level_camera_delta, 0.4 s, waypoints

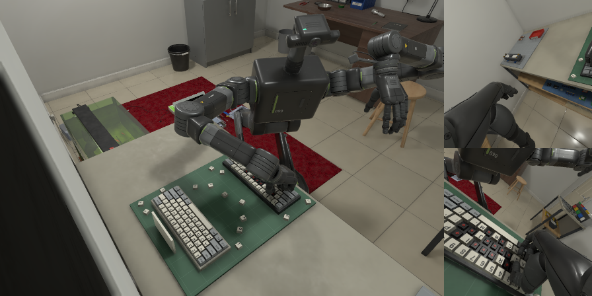R 172 722 618, -1 100 0, 80 1 61, 6, tips 18 31 107, 18 62 108, 7 43 68, -10 41 61, -21 40 55. L 481 511 724, 0 100 0, -13 0 99, 96, tips 15 12 123, 21 -106 124, 4 -106 125, -13 -107 122, -28 -104 102. Base. Camera 754, -1 65 76, 100 2 0

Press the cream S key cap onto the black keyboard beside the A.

R500496498500500500494t500506500i501495500m500500506r500499505l500499504 L500500500 B500500500
